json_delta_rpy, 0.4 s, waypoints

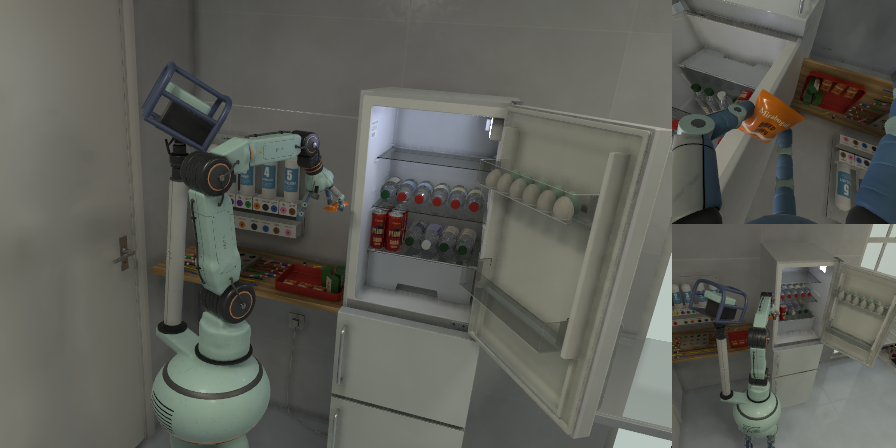R 401 18 473, 53 0 -85, -10 99 -6, 96, tips 0 -45 147, 97 56 127, -8 6 147. Base. Camera -741 -1084 925, 69 65 -31, 70 -71 7

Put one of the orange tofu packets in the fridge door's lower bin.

{"arm": {"position": {"x": -0.1, "y": -0.5, "z": 0.1}, "grip": 0.65, "thumb": {"thumb_x": 0.0, "thumb_y": 2.4, "thumb_z": -0.2}, "index": {"index_x": 0.5, "index_y": 0.2, "index_z": -0.6}, "middle": {"middle_x": 1.1, "middle_y": -2.9, "middle_z": -0.8}}, "base": {"forward": 6.8, "left": -17.0, "turn_left": -2.4}}
